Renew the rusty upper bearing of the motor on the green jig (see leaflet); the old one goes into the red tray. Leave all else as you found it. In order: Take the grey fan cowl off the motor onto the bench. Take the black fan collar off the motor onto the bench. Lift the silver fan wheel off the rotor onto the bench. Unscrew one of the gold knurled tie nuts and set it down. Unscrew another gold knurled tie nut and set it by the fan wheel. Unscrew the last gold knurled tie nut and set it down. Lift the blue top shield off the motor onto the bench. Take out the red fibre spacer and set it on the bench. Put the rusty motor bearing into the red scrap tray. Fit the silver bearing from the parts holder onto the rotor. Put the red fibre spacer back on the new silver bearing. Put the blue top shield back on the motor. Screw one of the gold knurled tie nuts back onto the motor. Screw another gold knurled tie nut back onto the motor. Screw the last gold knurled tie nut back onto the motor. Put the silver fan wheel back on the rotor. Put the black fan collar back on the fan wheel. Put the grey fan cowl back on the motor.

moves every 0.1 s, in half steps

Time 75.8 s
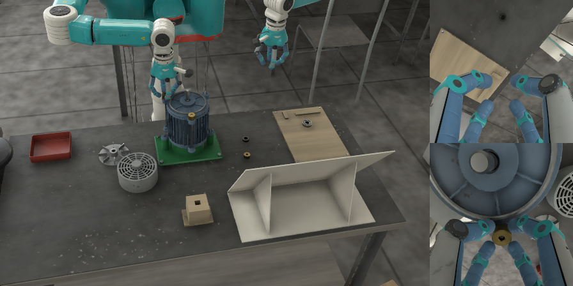C544 R470726544500600500404500471024t500482623i518500623m500519623r481500623e398670549 L554708563500600500400500497032t500523623i522500623m500478623r478500623e602663618

Rt500505500i495500500m500495500r506500500
Rt500505500i495500500m500495500r506500500
R499498501t500505500i497500500m500500499r501500500
Rt500506497i490500495m500490495r510500495
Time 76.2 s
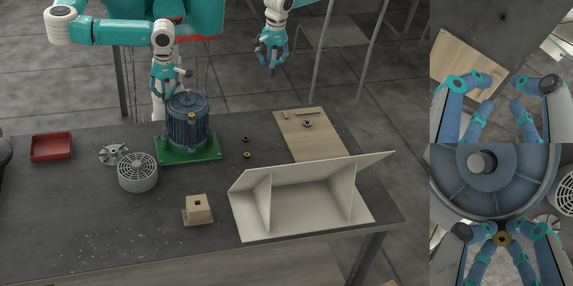C544 R470726544500600500404500472019t500485624i516500624m500518624r484500624e398671549 L554707564500600500400500497032t500523623i522500623m500478623r478500623e602663618

R499500501500492500500t500512493i481500489m500480489r520500488
R499500501500454500500t500515490i477500485m500477486r524500485
R499498501500414500500t500512493i482500490m500482490r519500489e500496500
R499496501500394500500
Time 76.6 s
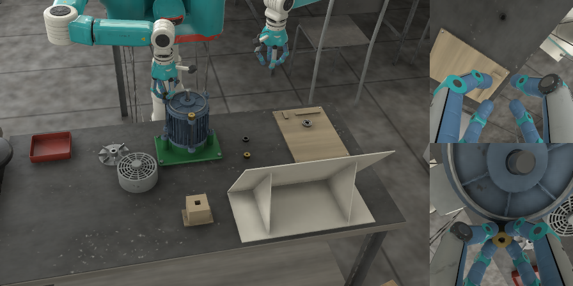C544 R470726544500600500424500435017t500486623i515500623m500516623r485500623e398671549 L554707563500600500400500497032t500523623i522500623m500478623r478500623e602663618

R499496501500388500500t500511494
R499496501500388500500m500482491
R499496501500388500500
R500496500500388500500
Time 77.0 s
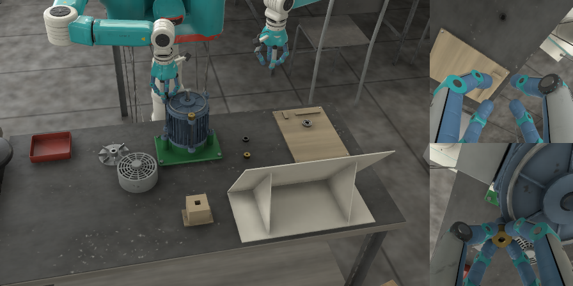C544 R470726544500600500497500400017t500486623i515500623m500516623r485500623e398671549 L554707564500600500400500497032t500523623i522500623m500478623r478500623e602663618

R500496500500388500500e500496500
R500496500501390499500t500512493i482500489m500481490r520500488
R500496500501390499500t500514492i479500488m500479488r522500487
R501496501500388500500t500516491i477500486m500477486r525500485
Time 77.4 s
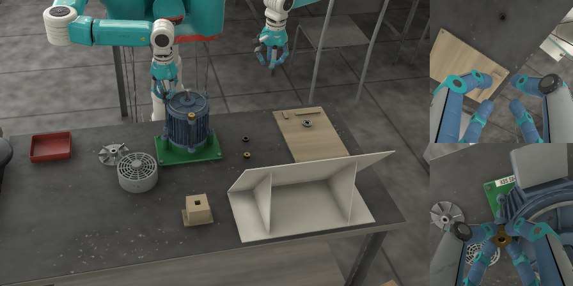C544 R469726544500600500571500430017t500486623i515500623m500516623r485500623e397671549 L554707564500600500400500497032t500523623i522500623m500478623r478500623e602663618

R501496501500388500500t500516490i476500485m500476485r525500484
R501496501500388500500e503494500
R501496501500388500500
R501496501501388499500
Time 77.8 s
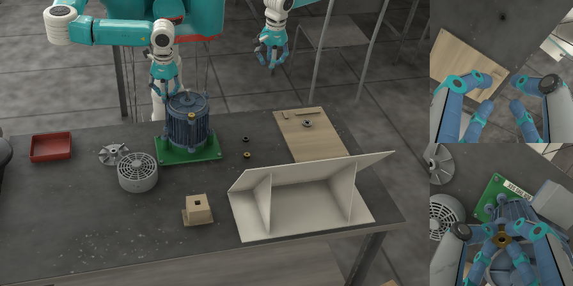C544 R469726544499600500600501506016t500486622i514500623m500516622r485500623e397671549 L554707563500600500400500497032t500523623i522500623m500478623r478500623e602663618

R503496503501388499500
R503496503500388500500
R503496503500388500500
R503496503500388500500e503496500
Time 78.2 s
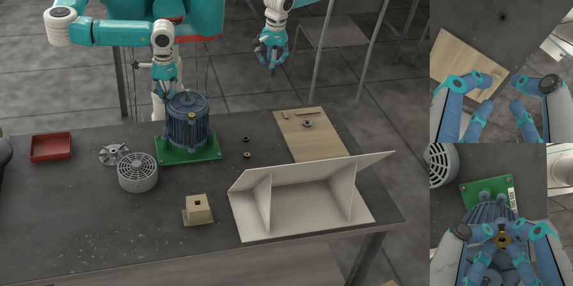C544 R469726544499600500563500577016t500486622i515500623m500516622r485500623e397671549 L554707563500600500400500497032t500523623i522500623m500478623r478500623e602663618

R501496504501388499500
R501496504501390499500
R501496504500390500500
R501496504500388500500
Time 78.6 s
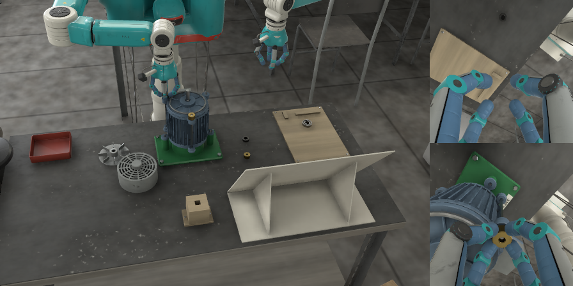C544 R470726544500600500486500599016t500486622i515500623m500516622r485500623e397671549 L554708563500600500400500497032t500523623i522500623m500478623r478500623e602663618

R501496504500388500500e503494500
R500496506500388500500
R499496504500388500500
R499496504501388499500t500514492i478501486m500478488r523501486
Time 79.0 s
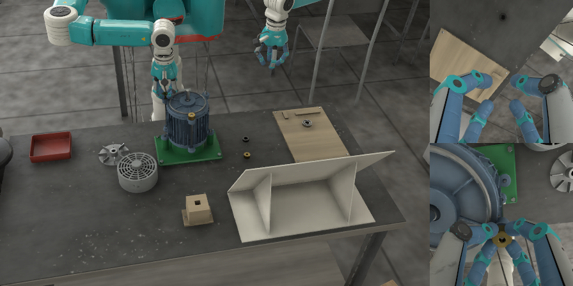C544 R470726544500600500418500557016t500486622i515500623m500516622r485500623e398671549 L554708563500600500400500497032t500523623i522500623m500478623r478500623e602663618

R499496504501396499500t500512494i482500490m500482491r519500490
R499496504500436500500t500504498i493500497m500494497r507500497
R499494504500486500500t500499500i501500500m500501500r499500500
R499494501500542500500t500498500i502500500m500502500r498500500
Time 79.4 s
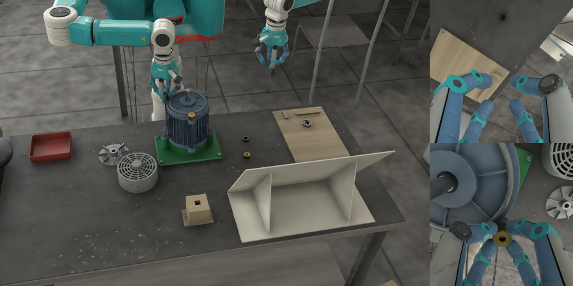C544 R470726544500600500404500527020t500484623i517500623m500517623r484500623e398671549 L554708563500600500400500497032t500523623i522500623m500478623r478500623e602663618

R499494501500588500500t500497500i502500500m500503500r497500500e500492500
R500494503499608501500t500496499i503500499m500504499r496500499
R500494503499610501500t500495500i505500500m500504500r495500500
R499496501500610500500i504500500
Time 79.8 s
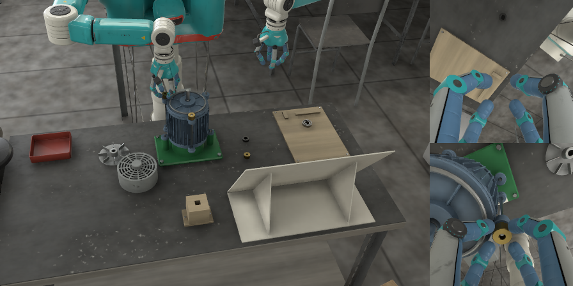C544 R470725544500600500451500587028t500480623i520500623m500521623r480500623e398670549 L554707563500600500400500497032t500523623i522500623m500478623r478500623e602663618

R499496501500612500500
R499498501500612500500e497496500
R501498501499610501500
R500496500499610501500
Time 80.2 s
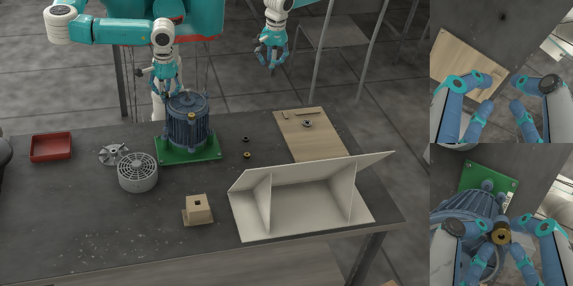C544 R470725544499600500530500595030t500478623i522500623m500522623r478500623e398670549 L554708564500600500400500497032t500523623i522500623m500478623r478500623e602663618

R500498503500612500500
R499498501500612500500
R499498501499610501500e503496500
R500496503499610501500
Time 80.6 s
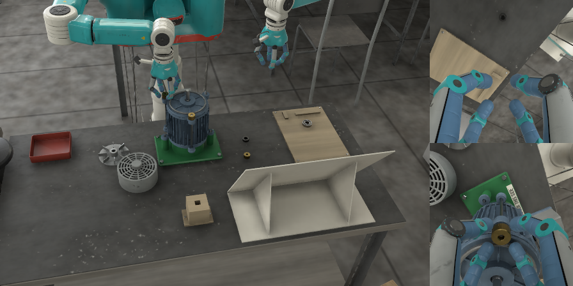C544 R470725544499600500591501542030t500478623i522500623m500522623r478500623e398670549 L554707563500600500400500497032t500523623i522500623m500478623r478500623e602663618

R500496503499612499500
R499498501499612499500
R500498500500610500500e500496500
R501498501500610500500
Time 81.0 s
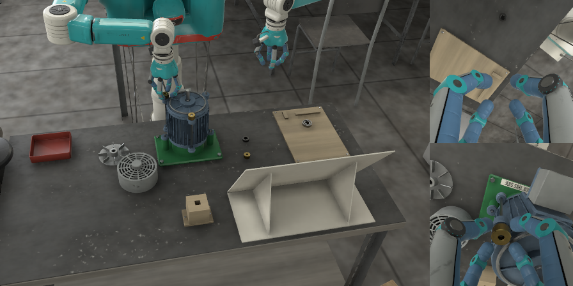C544 R470725544500600500593500462030t500478623i522500623m500522623r478500623e397670549 L554708563500600500400500497032t500523623i522500623m500478623r478500623e602663618

R500496503500612500500
R499496501500612500500
R499498501500610500500
R500498503500610500500e500494500
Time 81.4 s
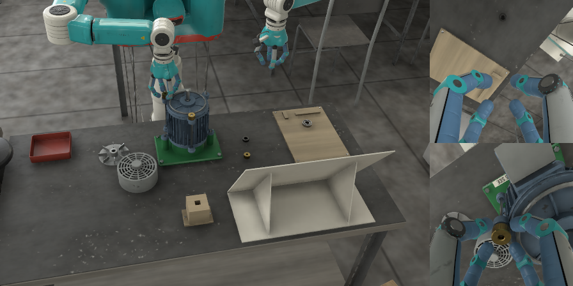C544 R470725544500600500535500406030t500478623i522500623m500522623r478500623e397670549 L554707563500600500400500497032t500523623i522500623m500478623r478500623e602663618

R500498503500610500500
R499496501499612501500
R499498501500612500500
R501496501500610500500
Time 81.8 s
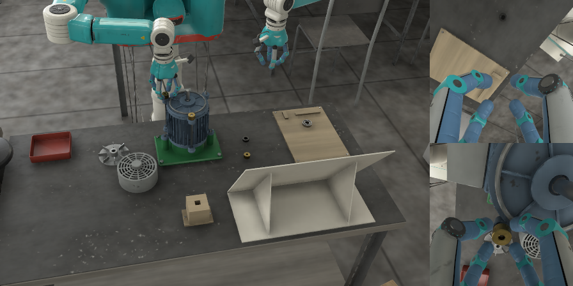C544 R470725544500600500455500411030t500478623i522500623m500522623r478500623e397669549 L554707563500600500400500497032t500523623i522500623m500478623r478500623e602663618

R500498503500610500500e500494500
R500498503499612501500
R499500501499604501500t500504500i496500500m500497500r504500500
R499502501500566500500i495500500m500496500r505500500
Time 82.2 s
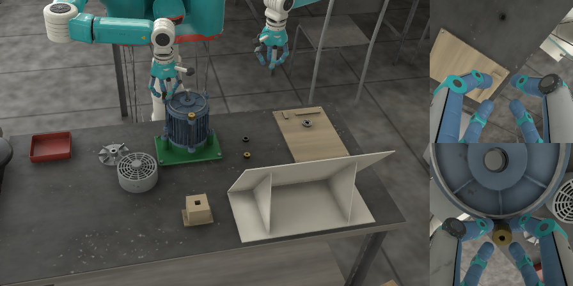C544 R470726544499600500406500467028t500480623i521500623m500521623r479500623e398669549 L554707563500600500400500497032t500523623i522500623m500478623r478500623e602663618

R499502501500526500500t500505500i495500500m500496500r505500500
Rt500505500i494500500m500496500r506500500
Rt500504500i494500500m500496500r506500500
Rt500499500i499500500m500496500r506500500
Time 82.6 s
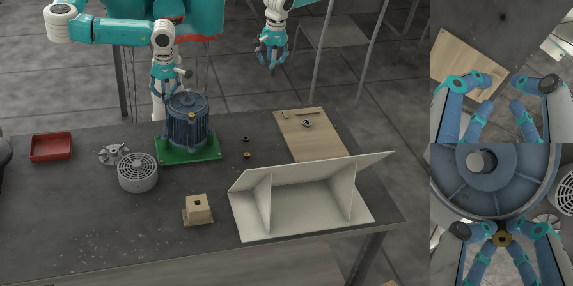C544 R470726544500600500404500472020t500484624i517500624m500517623r484500624e398669549 L554707564500600500400500497032t500523623i522500623m500478623r478500623e602663618

Rt500501500i497500499m500499500r503500499
R499498501500492500500t500508496i487500493m500490495r512500493
R501498501500456500500t500515492i478500487m500481489r521500487
R501498501500418500500t500514493i479500488r520500488
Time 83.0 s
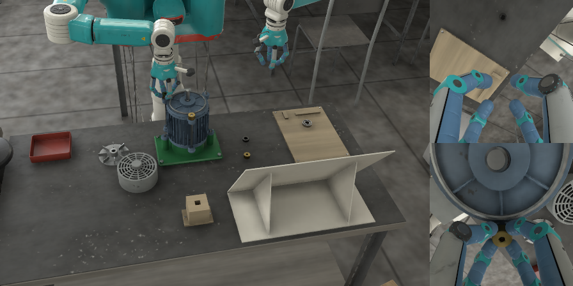C544 R470726544499600500412500452017t500486622i515500623m500516623r486500623e398669549 L554707563500600500400500497032t500523623i522500623m500478623r478500623e602663618

R500496500499398499500t500512494i480500489
R500496500500394497500
R500496500501394499500e497496500
R501496501500394500500t500514492i478500487m500480488r522500486
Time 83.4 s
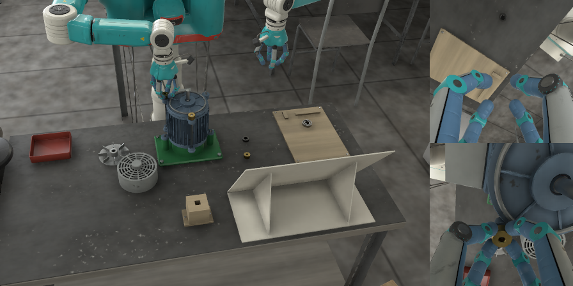C544 R469726544500600500472500404017t500485623i515500623m500515622r486500623e397670549 L554708563500600500400500497032t500523623i522500623m500478623r478500623e602663618

R501496501500394500500t500515491i476500486m500479487r523500485
R501496501500392500500t500517490i474500484m500477485r526500483
R501496501500392500500
R501496501500394500500m500477486
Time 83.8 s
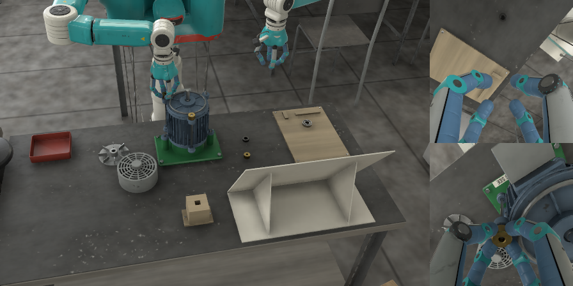C544 R469726544499600500549500413016t500486623i515500623m500515622r486500623e398670549 L554707563500600500400500497032t500523623i522500623m500478623r478500623e602663618

R501496501500394500500e503496500
R501496501501394499500
R501496501501394499500
R500496503500394500500
